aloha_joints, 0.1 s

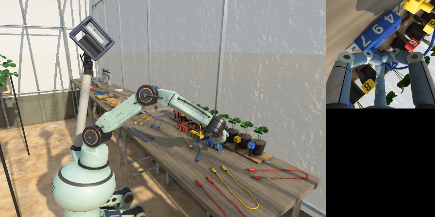R joints 49 36 72 65 73 -111, 560 -332 60, 62 46 -64, 51 38 77, 0, tips 0 -5 131, 8 4 135, -9 4 135. Torso joints 68. Base. Camera -228 -1028 561, 50 82 -30, 85 -52 -1
[0.852, 0.637, 1.248, 1.131, 1.276, -1.938, 0.00, 0.000, -0.005, 0.131, 0.008, 0.004, 0.135, -0.009, 0.004, 0.135, 0.068, 0.000, 0.000, 0.000]

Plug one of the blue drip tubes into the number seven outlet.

[0.849, 0.641, 1.248, 1.133, 1.274, -1.941, 0.00, 0.000, -0.008, 0.129, 0.003, 0.001, 0.126, -0.003, 0.002, 0.126, 0.068, 0.000, 0.000, 0.000]
